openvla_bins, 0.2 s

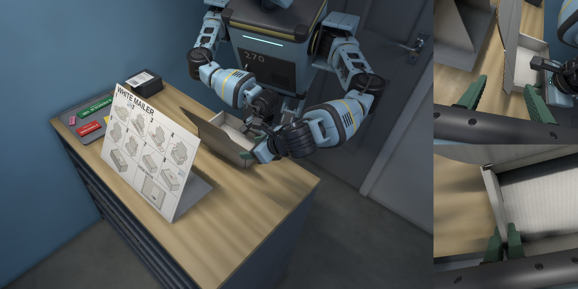R 160 10 1103, 1 71 70, -75 -46 47, 9. L 103 9 895, -46 9 89, 67 -63 41, 63. Base. Camera 836, -2 -71 -71

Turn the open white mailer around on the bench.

128 128 128 128 128 128 0 126 126 129 128 127 128 139 128 128 128
